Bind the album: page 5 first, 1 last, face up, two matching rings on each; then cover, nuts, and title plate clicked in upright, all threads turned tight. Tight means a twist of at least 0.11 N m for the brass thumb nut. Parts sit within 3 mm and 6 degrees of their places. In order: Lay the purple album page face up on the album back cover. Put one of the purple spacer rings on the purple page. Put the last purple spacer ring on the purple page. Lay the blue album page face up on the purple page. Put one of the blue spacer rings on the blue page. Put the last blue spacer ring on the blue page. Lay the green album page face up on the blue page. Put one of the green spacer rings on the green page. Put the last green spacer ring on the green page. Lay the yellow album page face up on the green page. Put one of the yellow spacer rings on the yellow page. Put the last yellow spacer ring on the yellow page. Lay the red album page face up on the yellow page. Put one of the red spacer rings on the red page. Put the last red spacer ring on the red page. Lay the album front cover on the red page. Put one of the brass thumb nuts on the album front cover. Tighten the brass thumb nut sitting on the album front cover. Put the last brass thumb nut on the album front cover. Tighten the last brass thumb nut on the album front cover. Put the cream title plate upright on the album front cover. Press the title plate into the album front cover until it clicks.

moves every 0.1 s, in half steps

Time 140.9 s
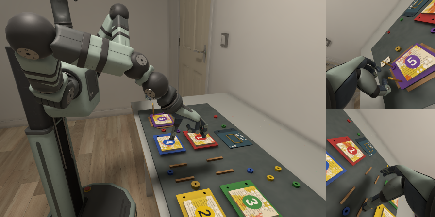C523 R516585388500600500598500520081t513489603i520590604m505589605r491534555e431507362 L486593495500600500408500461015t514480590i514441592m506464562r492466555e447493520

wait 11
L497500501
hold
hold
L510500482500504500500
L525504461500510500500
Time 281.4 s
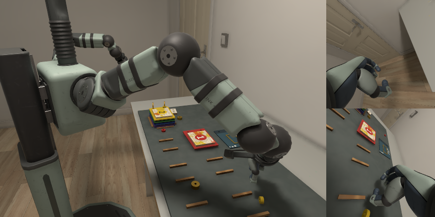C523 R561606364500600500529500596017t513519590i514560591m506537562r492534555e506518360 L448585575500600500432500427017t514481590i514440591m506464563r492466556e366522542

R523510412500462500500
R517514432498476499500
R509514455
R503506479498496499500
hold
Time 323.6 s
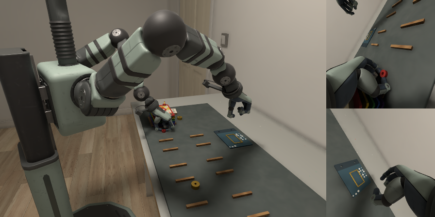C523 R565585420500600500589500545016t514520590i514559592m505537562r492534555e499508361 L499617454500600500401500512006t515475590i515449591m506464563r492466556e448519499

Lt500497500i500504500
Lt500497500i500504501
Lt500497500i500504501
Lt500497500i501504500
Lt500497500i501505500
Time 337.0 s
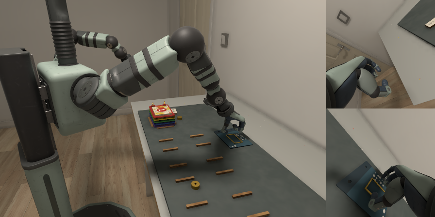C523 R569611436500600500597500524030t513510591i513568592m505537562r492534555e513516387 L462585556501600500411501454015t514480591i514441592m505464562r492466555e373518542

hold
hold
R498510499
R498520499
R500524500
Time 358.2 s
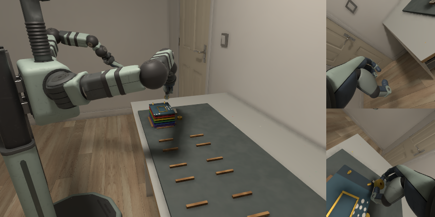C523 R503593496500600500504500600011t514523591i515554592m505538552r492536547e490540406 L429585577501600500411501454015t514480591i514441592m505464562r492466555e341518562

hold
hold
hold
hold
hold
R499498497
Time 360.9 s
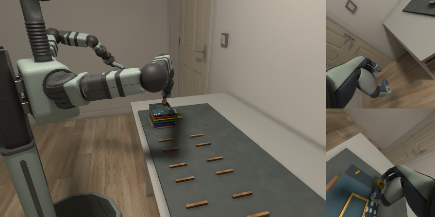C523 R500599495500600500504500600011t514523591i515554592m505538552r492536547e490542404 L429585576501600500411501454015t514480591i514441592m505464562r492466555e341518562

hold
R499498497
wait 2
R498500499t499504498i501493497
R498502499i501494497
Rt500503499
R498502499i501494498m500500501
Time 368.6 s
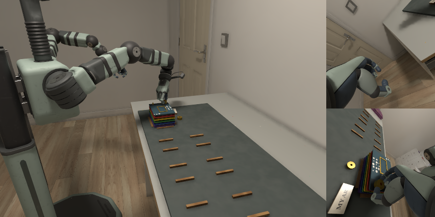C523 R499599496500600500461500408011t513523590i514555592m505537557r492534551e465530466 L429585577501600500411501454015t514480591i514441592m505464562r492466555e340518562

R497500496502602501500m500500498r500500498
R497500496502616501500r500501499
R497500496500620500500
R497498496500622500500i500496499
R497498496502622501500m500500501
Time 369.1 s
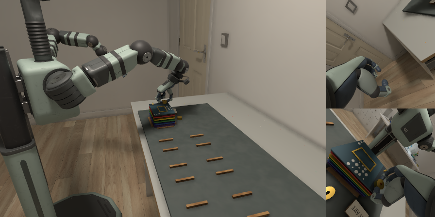C523 R499599496500600500401500489011t514522591i515555592m505537555r492535550e477528450 L429585577501600500411501454015t514480591i514441592m505464562r492466555e340518562

R499500497502620501500
R499500497502620501500t501503498i501495498m500501500
R499500497502620501500t501503499m500501499r500501499
R499500497502620501500
R499500497501622503500m500500499r500501498
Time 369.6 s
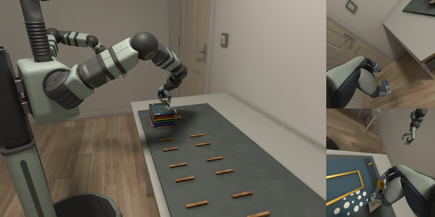C523 R499599495500600500444500583011t514523590i515555592m505538555r492536549e483520423 L429585576501600500411501454015t514480591i514441592m505464562r492466555e340518562

R499500497501622503500t501504498i501494498m500500498e500490420
R501500498500622500500t501505498
R501500498500620500500t501505498i501493498
R499500497500618500500r500500499
R499500497500614500500e480470553
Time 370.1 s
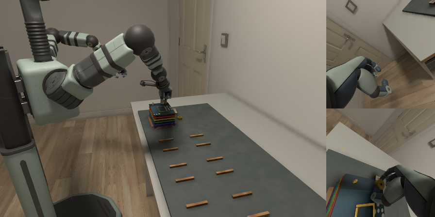C523 R499599495499600500546500589011t514523590i515555592m505538553r492536547e481514412 L429585576501600500411501454015t514480591i514441592m505464562r492466555e341518562

R499502497500612500500
R501502498500612500500t501504498i500494497m500500499
R499502497500612500500t500503499i500495498
R499502497500618500500t500503499
R499502497499622502500e441514634
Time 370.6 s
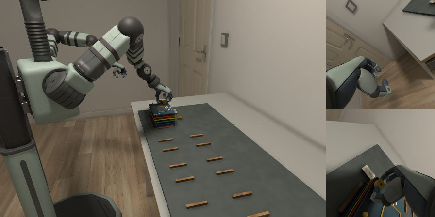C523 R500599495500600500600500508011t514523590i514555592m505538552r492536547e471508439 L429585577501600500411501454015t514480591i514441592m505464562r492466555e341518562

R499502497499624502500m500500501e418516633
R499502497500614500500t501502499i501497499e421526616
R499500497501590498500t500501500i500499500m500500499e439534587
R498500499500562500500t500499500i500501500m500500499
R498500499500530500500
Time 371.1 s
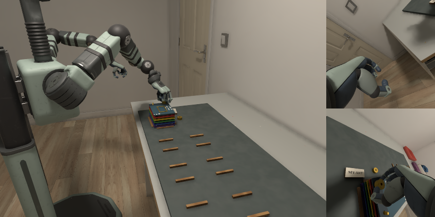C523 R499599495500600500575500434012t514522591i514556592m505538552r492536547e455514464 L429585577501600500411501454015t514480591i514441592m505464562r492466555e341519562

Rt500498500i500501500
Rt500498500
Rt499496500i499504500
Rt500497500
Ri499503500
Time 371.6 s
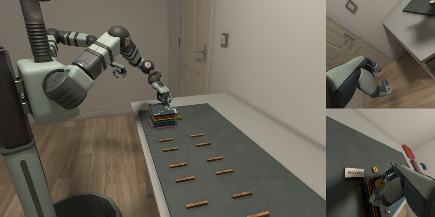C523 R499599495500600500575500434018t514518590i514560592m505538552r492536547e455515465 L429585577501600500411501454015t514480591i514441592m505464562r492466555e341519562

R503498495m500499504r500499503
Rm500498506r500498505
Rm500498506r500498506
Rm500500505r500499505
Rm500501504r500500504
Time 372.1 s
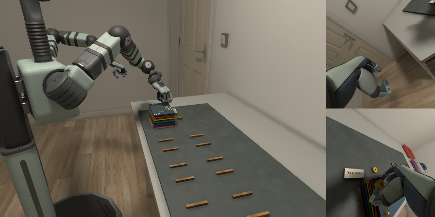C523 R500599495500600500575500434018t514518591i514561592m505536559r492534554e455515464 L429585577501600500411501454015t514480591i514441592m505464562r492466555e341519562

Rm500501503
R500500496500482500500
R498500495500456500500m500500501
R499498493500424500500
R501498494500396500500
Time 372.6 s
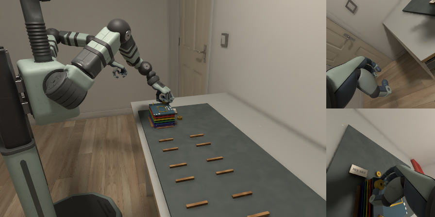C523 R500599495500600499595500467018t514518591i514561592m505536562r492534555e456510458 L429585577501600500411501454015t514480591i514441592m505464562r492466555e341519562

R499498497502382501500
R498500499502380501500
R500500500501382498500
R500498500501382498500
R501496498501384498500
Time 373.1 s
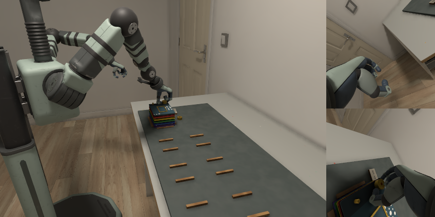C523 R499599495500600500574500567018t514518591i514561592m505536562r492534555e467502432 L429585577501600500411501454015t514480591i514441592m505464562r492466555e341519562

R501498498500384500500
R503498499500382500500
R500498500501380498500
R498498499501378498500
R498498499500376500500
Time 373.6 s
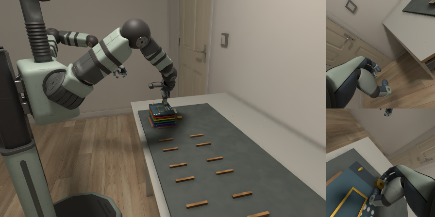C523 R499599495500600500478500597018t514518591i514561592m505536562r492534555e477510419 L429585576501600500411501454015t514480591i514441592m505464562r492466555e341519562

R499500497500376500500
R499500497500378500500
R497498496500378500500
R496498495498378499500
R497498496498380499500
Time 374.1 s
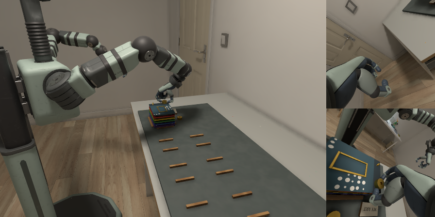C523 R500599495500600500403500524018t514518591i514561592m505536562r492534555e481524437 L429585576501600500411501454015t514480591i514441592m505464562r492466555e340519562

R497498496498380499500
R499498497498380499500e477564585
R500498496498378499500i500499500
R497498496498378499500t500504500i501496500e458524568
R497500496498380499500t500505500i501494500
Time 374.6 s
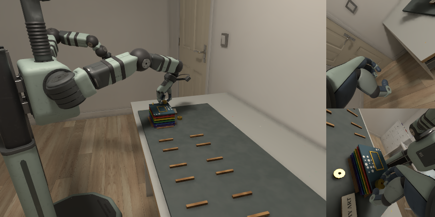C523 R500599495500600500434500425015t514520591i514559592m505536562r492534555e475537458 L429585577501600500411501454015t514480591i514441592m505464562r492466555e340518562

R497496496500396500500e460496544
R498498495500418500500i500499499
R501498494500464500500t500502500i500500499
R500500496500518500500t500499499i501497498
R500500496502566501500t500502498i501494498m500500498r500500498
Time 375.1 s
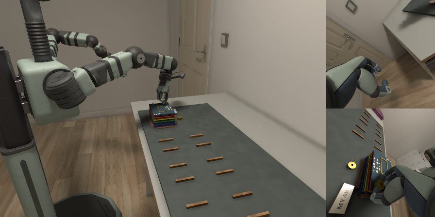C523 R500599495500600500462500407012t514522590i515556591m505536562r492534555e469535464 L429585577501600500411501454015t514480591i514441592m505464562r492466555e341518562

R497500496502600501500t500504498i501492498m500500497
R497500496500616500500r500500497
R498500499500622500500t500503500i500495499m500500497
R498500499502622501500i501494498r500500498
R498500499502622501500t500504499m500500497r500500498
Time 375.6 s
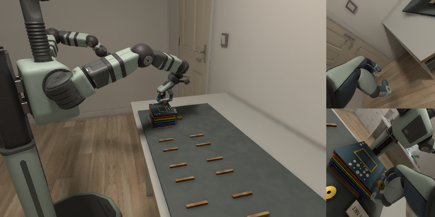C523 R499599495500600500401500486011t514523590i515555592m505536558r492534552e478531450 L429585576501600500411501454015t514480591i514441592m505464562r492466555e340519562

R500500500502622501500i501493497r500500498
R500500500502622501500t500504498m500500497r500500498
R500500500502622501500r500500498
R500500500500622500500m500500498r500500498
R503500499500622500500m500501498r500501498
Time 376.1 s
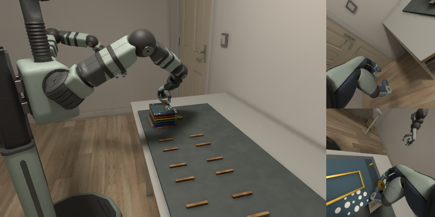C523 R499599495500600500442500581011t515523590i514555591m505536554r492534549e481518426 L429585576501600500411501454015t514480591i514441592m505464562r492466555e341519562

R503500499502622501500
R504502497502622501500
R502502496500622500500
R503502495500622500500r499501499
R504502493500618500500e470466547
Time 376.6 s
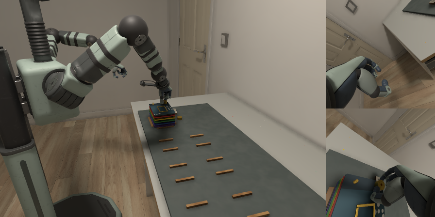C523 R499599496500600500545500589011t515523590i514555591m505537553r491536547e476508417 L429585577501600500411501454015t514480591i514441592m505464562r492466555e341518562

R504502493500616500500e462472577
R504502493500614500500e455478603
R502502492500614500500
R502502492499618502500
R500502491499620502500
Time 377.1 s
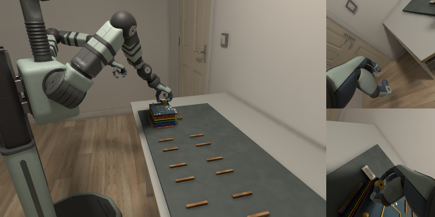C523 R500599496500600500600500508011t516523590i515555591m505537553r491536547e464504442 L429585577501600500411501454015t514480591i514441592m505464562r492466555e341518562

R500502491500622500500
R498502492500614500500t499503499i501495498
R498502492500594500500t500501500i500499500e464550578
R495502493499564502500t500499500i500501500
R496502495499530502500
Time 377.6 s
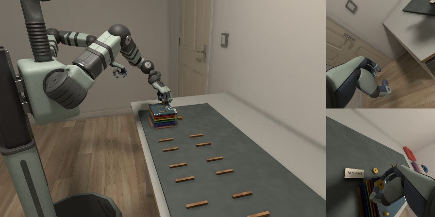C523 R500599495500600500575500434012t516522590i515556592m505537553r491536547e455514463 L429585577501600500411501454015t514480591i514441592m505464562r492466555e341518562

Rt499499500i500502500
R497500496502502501500t499498500
Rt499496501i500504500
Rt499496500i499503500
R501500498500490500500t499498500m500499503r500499502
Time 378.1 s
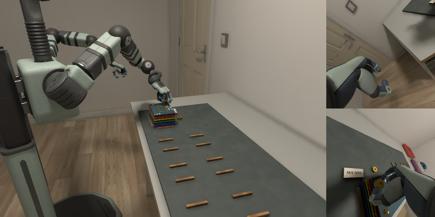C523 R499599495500600500574500433018t515518591i514559592m505537553r491536547e455515464 L429585576501600500411501454015t514480591i514441592m505464562r492466555e341518562

R501500498500468500500m500499506r500499504
R502498496500440500500t499501500m500499507r500500505
R501498494500408500500m500500505r501499505
R500500496500388500500m500500504r501499504
R499500497501380498500r500499503
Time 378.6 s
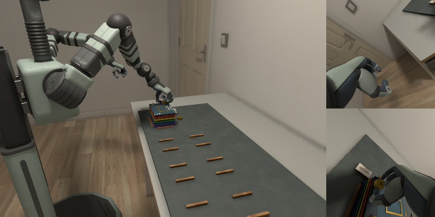C523 R500600495500600499600500499017t514518591i514560592m505536561r492534554e459505451 L429585576501600500411501454015t514480591i514441592m505464562r492466555e341518562

R500498500503380499500
R500498500502384501500r500500501
R500498500500388500500r500500501
R500498500501388498500
R500498500501384498500
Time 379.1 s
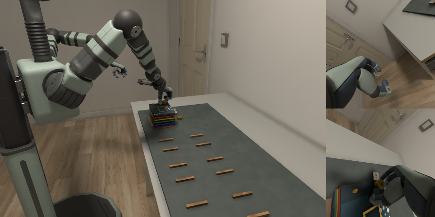C523 R499600495500600500552500585017t514519591i514560592m505536562r491534555e471503425 L429585576501600500411501454015t514480591i514441592m505464562r492466555e341518562

R501498498501382498500
R501498498501378498500
R499498497500378500500
R498500499500376500500
R498500499501378498500
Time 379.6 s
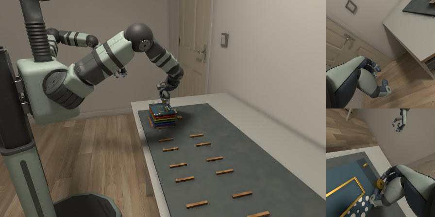C523 R500600495500600500449500586017t514519591i514560592m505536562r491534555e479513423 L429585576501600500411501454015t514480591i514441592m505464562r492466555e341518562

R497498496501378498500
R497498496498378499500
R497498496498378499500
R497500496498378499500
R498498495498380499500e482564584
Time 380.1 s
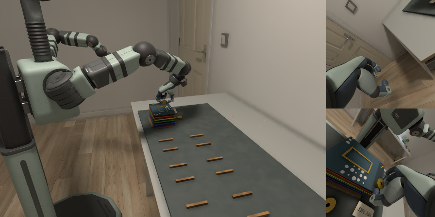C523 R500600495500600501400500494017t514519591i514560592m505536562r491534555e481529444 L429585577501600500411501454015t514480591i514441592m505464562r492466555e340518562

R498498495498380499500
R497496496498380499500t500502500i500498500
R497498496498380499500t501505500i501495500e457520566
R499498497498384499500
R497498496498404499500t500504500i500499500
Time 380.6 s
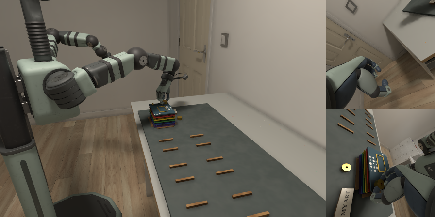C523 R500599495500600500456500410012t515523591i514557592m505536562r491534555e471536461 L429585577501600500411501454015t514480591i514441592m505464562r492466555e340518562

R498498495500432500500t500501500i500501500
R500500496500486500500t499499499i500497499
R500500496500538500500t500502498i501494498m500500498r500500497
R500500496502582501500t500500499i501496499m500500497
R497500496502608501500t500501500i501496499
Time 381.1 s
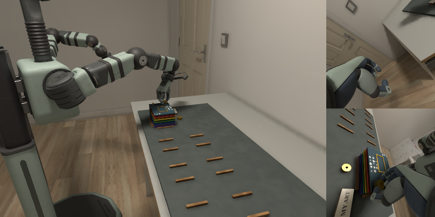C523 R500599495500600500440500420012t514522590i515556592m505536560r491534553e471536461 L429585576501600500411501454015t514480591i514441592m505464562r492466555e341518562

R497500496502620501500m500500497r500500498
R499498497500620500500t500502499i500497499r500500498
R499500497500620500500m500500498
R499500497502622501500t500503499i500496498m500500498r500501498
R498498499502622501500i500495498m500500498
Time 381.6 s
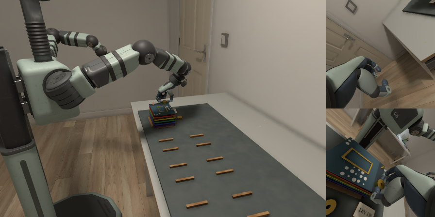C523 R499600495500600500401500517011t514523590i514556591m505536556r491535550e480528444 L429585576501600500411501454015t514480591i514441592m505464562r492466555e340518562

R498498499502620501500m500500498r500501498
R500498500502620501500t500504499i501494498m500500498r500501498
R500500500502620501500m500501498
R500500500500622500500t500505498i501493497r500501498
R500500500500622500500m500501499
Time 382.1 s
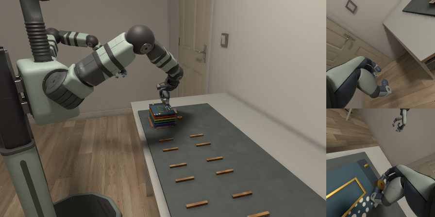C523 R499600495500600499469500595011t514523590i514555592m505537554r491536547e480515421 L429585576501600500411501454015t514480591i514441592m505464562r492466555e340518562

R501500498500622500500t501506498i501492497m500501499
R501500498500620500500
R502500496500618500500
R502502496500616500500
R502502496500614500500
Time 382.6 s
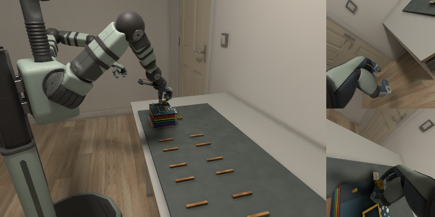C523 R500600495499600500568501574011t515523590i514555592m505538553r491536547e473505422 L429585577501600500411501454015t514480591i514441592m505464562r492466555e341518562

R500502496500614500500
R500502496500616500500
R500502496500620500500
R500502496500622500500e464540608
R500500496502622501500t499505498i501493497
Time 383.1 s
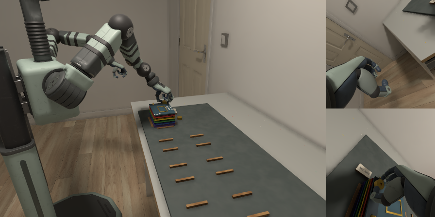C523 R500599495500600500597500478011t516523590i514555592m505538553r491536547e460506451 L429585577501600500411501454015t514480591i514441592m505464562r492466555e341518562

R498502495502606501500t499502499i500497499
R498500495500580500500t500500499i500501500e468546567
R497500496500548500500t500499500
Ri500501500
R500500496502504501500t500498500i500501500
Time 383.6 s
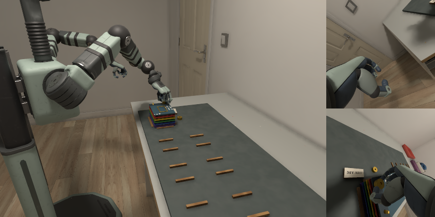C523 R499599495500600500575500433013t516522590i514556592m505538553r491536547e455515464 L429585577501600500411501454015t514480591i514441592m505464562r492466555e341518562

Rt500497500i500502500
Rt499495501i499503500
Rt499497500
R499500497500480500500t499499500i500502500m500499504r500499503
R500500496501456498500m500498506r500499504
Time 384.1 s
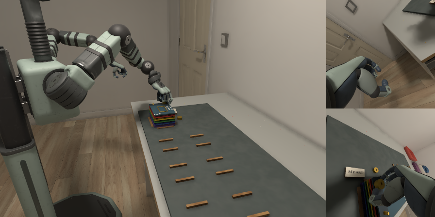C523 R500600495500600500580500441019t515518590i514560592m505537555r491536548e455514463 L429585577501600500411501454015t514480591i514441592m505464562r492466555e341518562

R503498495501424498500t499501500m500499506r500499504
R502498496500396500500m500500505r500499505
R499498497500382500500m500500504r500499504
R498500499500380500500r500499504
R500500500501382498500
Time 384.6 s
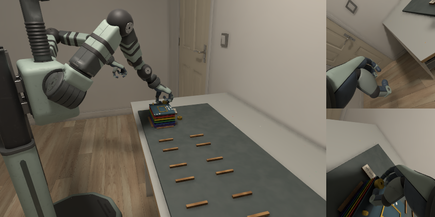C523 R500600495500600499595501531018t514518590i514560592m505536562r491534555e461502444 L429585576501600500411501454015t514480591i514441592m505464562r492466555e341518562

R500498500501386498500
R501498498503388499500
R501498498500386500500
R501498498500384500500
R500498500501380498500
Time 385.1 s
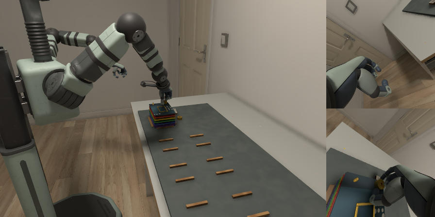C523 R500600495500600500524501597018t514518590i514560592m505536562r491534555e474506420 L429585576501600500411501454015t514480591i514441592m505464562r492466555e341519562

R500498500501378498500
R498498499501376498500
R499498497500378500500
R497498496500378500500
R497500496498378499500
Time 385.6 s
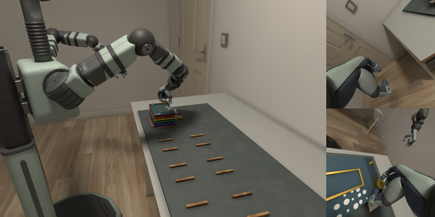C523 R500600495500600501424500565018t514518590i514560592m505536562r491534555e480517428 L429585576501600500411501454015t514480591i514441592m505464562r492466555e341518562

R497500496498378499500
R497498496498378499500
R497498496500378500500
R497498496498380499500e477564583
R498498495498380499500
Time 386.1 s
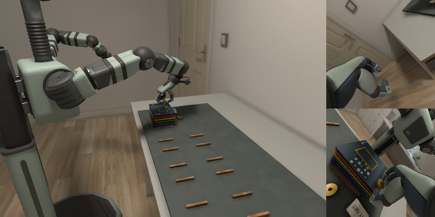C523 R500600495500600501407500462018t514518590i514560592m505536562r491534555e479534450 L429585577501600500411501454015t514480591i514441592m505464562r492466555e340518562

R497496496498380499500t500504500i500496500e457524570
R497498496498380499500t500505500i500495500
R499496497498392499500i500495500
R500498496500416500500i500499500
Rt500502500
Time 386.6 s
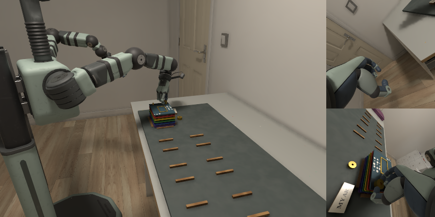C523 R500599495500600500473500404011t514523591i514557592m505536562r491534555e469536464 L429585577501600500411501454015t514480591i514441592m505464562r492466555e340519562

R500500496500512500500t500499500i500498499
R500500496500560500500t500500499i501495498m500500499r500500499
R498500495502596501500t500502498i501493497m500500497r500500497
R497500496502616501500t500504498i501492497
R498498499500622500500i501494498m500500497
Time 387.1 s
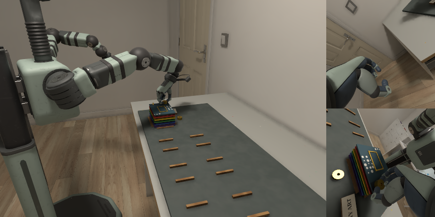C523 R500600495500600500417500444010t514523590i514555591m505536559r491534553e474536457 L429585576501600500411501454015t514480591i514441592m505464562r492466555e341518562

R498498499500622500500t501505499i501493498m500500497r500500498
R498500499502622501500r500500498
R499500497502622501500m500500497r500500498
R499500497502622501500t500505498i501493497r500500498
R500500500502622501500m500500497r500500498
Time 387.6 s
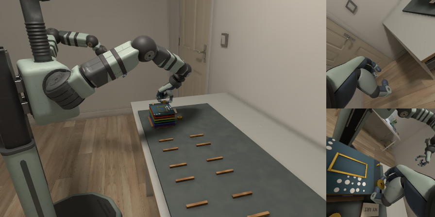C523 R499600495500600500412500547010t514523590i514555592m505536555r491534550e481524436 L429585576501600500411501454015t514480591i514441592m505464562r492466555e340519562

R500500500502622501500
R500500500500620500500m500501498r500501498
R500500500500620500500
R501500498500622500500e486468447
R501500498502622501500
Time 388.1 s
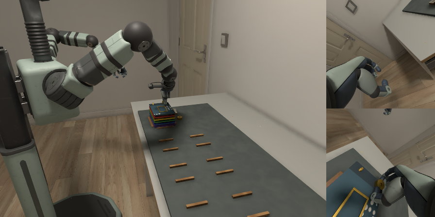C523 R499600495500600500501500600011t514523590i514555592m505537553r491535548e479512417 L429585576501600500411501454015t514480591i514441592m505464562r492466555e341518562

R501500498502620501500r500501499
R502502496500618500500
R502502496500616500500
R502502496500614500500
R500502496500614500500
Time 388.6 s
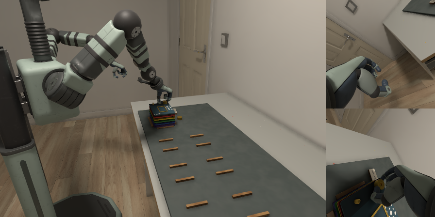C523 R500600495500600500587500550011t515523590i514555592m505537553r491536547e470504430 L429585577501600500411501454015t514480591i514441592m505464562r492466555e341518562

R500502496500616500500
R501502494500620500500
R501500494502624501500
R500500496502618501500t500503499i501495498
R498502495502594501500t500501500i500499500e470552577
